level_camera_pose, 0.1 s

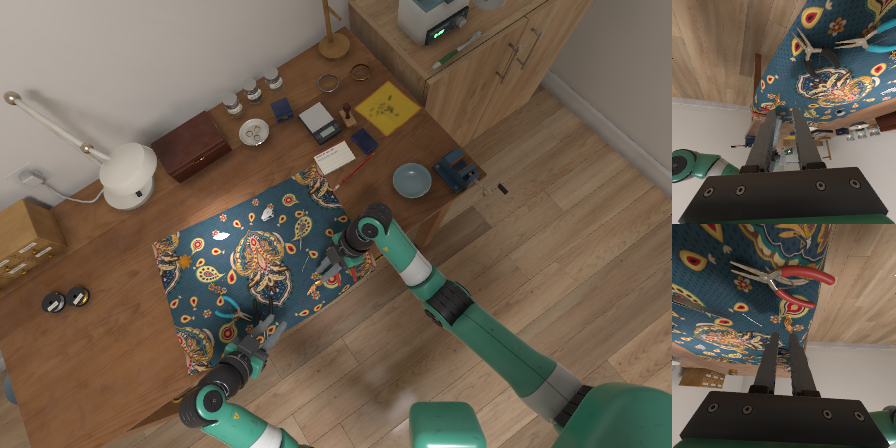R -119 892 162, -54 79 -29, 48 0 -88, 14. L -222 844 38, 31 74 60, -89 0 46, 24. Base. Camera 1697, -9 95 31, 100 10 0
R470723291446579471548500412014 L444711260531574560411500546024 B500500500

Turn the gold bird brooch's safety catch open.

R470724290448580471549500413014 L445712261531574559411500546024
